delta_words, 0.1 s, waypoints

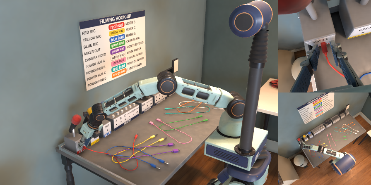R -324 841 1298, -41 85 32, 61 0 79, 32. Base. Camera 899, -1 39 92, 100 3 0

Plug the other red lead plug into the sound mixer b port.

R right 2 up 4 near 1 tipaway 0
